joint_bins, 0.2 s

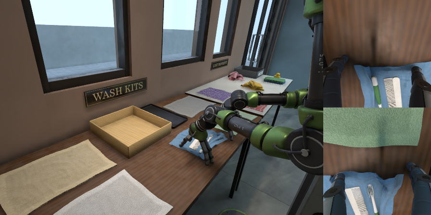R joints -25 -24 106 -20 -47 -151, 350 -132 15, 0 -4 -100, -100 -7 0, 126, tips 0 -82 143, 12 73 147, -12 79 145. L joints -27 -22 105 -19 -48 -152, 352 118 16, -1 4 -100, 99 -11 -2, 126, tips 0 86 140, 12 -72 147, -12 -83 143. Torso joints 738. Base. Camera 51 749 546, 58 -71 -41, -76 -64 4

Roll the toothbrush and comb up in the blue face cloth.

128 127 129 128 128 129 255 128 135 130 128 128 128 128 127 128 128 127 128 127 129 129 255 128 124 130 128 128 128 128 130 129 128 128 128 128
